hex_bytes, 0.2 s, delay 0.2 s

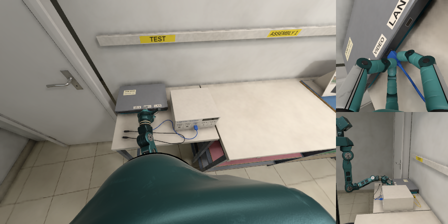R -139 618 429, -9 63 77, 8 78 -62, 7, tips 0 1 144, 17 10 152, -13 7 151. Base. Head -17 55. Camera 1467, 0 82 58, 100 0 0

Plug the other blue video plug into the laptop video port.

8027EC81C800800800ED0800800800800800800800800800800800800800800
